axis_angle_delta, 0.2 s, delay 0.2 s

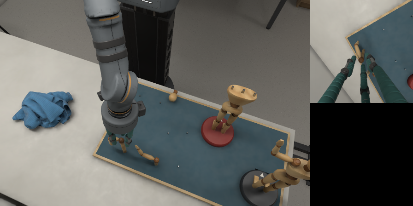R 579 182 146, 10 -6 -99, -96 -26 -8, 35. Base. Camera 800 379 891, -46 -17 -87, -36 93 1

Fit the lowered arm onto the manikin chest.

position: 0.0 0.0 -0.1; gripper: 0.1
